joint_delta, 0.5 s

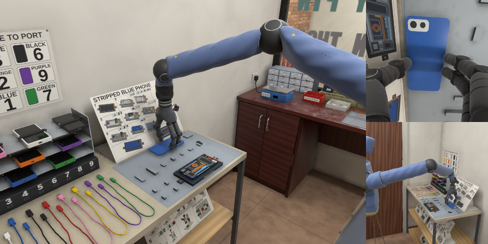R joints 110 11 -126 69 -67 29 -39, 952 -74 38, -1 -1 -100, -99 -11 1, 60, tips 0 -42 177, 15 41 178, -15 40 178. Torso joints 569. Base. Camera 84 557 636, 69 -58 -42, -65 -76 -1

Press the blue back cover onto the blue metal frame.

R496500500500503496502501i500500500m500500500 B500500500
